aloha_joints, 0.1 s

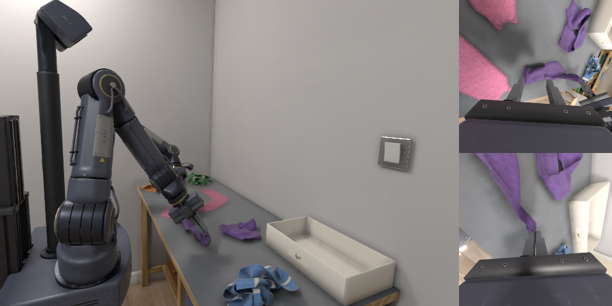R joints -78 36 -52 134 -68 17 21, 401 -114 846, 57 -18 -80, 76 -25 59, 3. L joints 47 24 37 110 5 48 -8, 427 210 859, 12 -59 -80, 13 -78 61, 46. Torso joints 410. Base. Camera 94 -906 1231, 44 89 -14, 90 -44 4
[0.821, 0.410, 0.644, 1.915, 0.092, 0.837, -0.132, 0.42, -1.353, 0.626, -0.909, 2.337, -1.180, 0.304, 0.369, 0.02, 0.410, 0.000, 0.000, 0.000]

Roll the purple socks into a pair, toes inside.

[0.632, 0.388, 0.596, 1.807, -0.046, 0.946, 0.057, 0.42, -1.255, 0.545, -0.844, 2.282, -1.155, 0.335, 0.189, 0.00, 0.410, 0.000, 0.000, 0.000]
